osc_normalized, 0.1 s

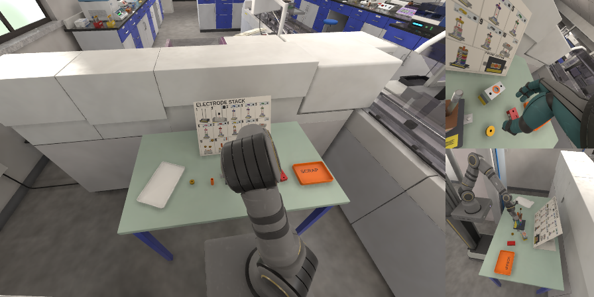R 487 -109 161, -1 0 -100, 64 -77 -1, 50, tips 13 8 104, 20 70 105, 5 70 105. Base. Head -8 48. Camera 17 149 762, 66 -9 -74, -14 -99 0

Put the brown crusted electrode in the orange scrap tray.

[0.019, 0.137, 0.079, -0.002, 0.004, 0.279, -0.24, 0.000, 0.000, 0.000, 0.000, 0.000, 0.000, 0.000, 0.000, 0.000, 0.000, 0.000, 0.000, 0.000, 0.000]
